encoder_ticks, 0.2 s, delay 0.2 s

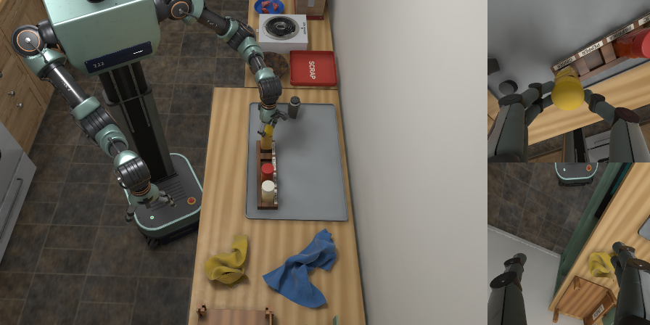R joints 46 -17 67 -13 -114 -83, 611 -98 1137, 0 0 -100, 0 100 0, 126, tips 0 -75 146, 12 74 147, -12 74 147. L joints -3 47 104 47 -97 133, 406 437 1021, -1 0 -100, 54 -84 0, 39, tips 0 28 145, 12 -28 146, -12 -28 146. Torso joints 911. Base. Camera 1279 -81 2309, -50 24 -83, 44 90 -1
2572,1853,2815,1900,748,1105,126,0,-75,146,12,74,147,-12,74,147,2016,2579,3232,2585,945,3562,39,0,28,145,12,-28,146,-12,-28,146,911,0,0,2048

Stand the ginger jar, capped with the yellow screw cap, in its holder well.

2573,1855,2815,1902,749,1104,126,0,-75,146,12,74,147,-12,74,147,2046,2499,3236,2460,881,3541,24,0,-2,132,12,-4,138,-12,-3,138,911,0,0,2048
